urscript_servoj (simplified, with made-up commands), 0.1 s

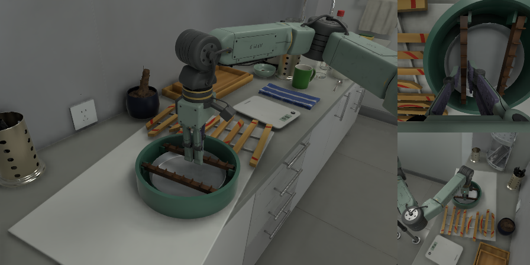R joints 53 93 -85 117 -84 93 -117, 656 44 59, -1 0 -100, -3 100 0, 17. Torso joints 585. Base. Camera 402 524 467, 39 -74 -54, -88 -48 2
servoj([0.9230, 1.6307, -1.4910, 2.0410, -1.4714, 1.6161, -2.0449])
rq_move(218)
set_torso([0.585])
set_base([0.000, 0.000, 0.0000])

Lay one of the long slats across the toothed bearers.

servoj([0.9341, 1.6612, -1.4449, 2.0399, -1.4234, 1.6422, -2.0200])
rq_move(212)
set_base([0.000, 0.000, -0.0001])
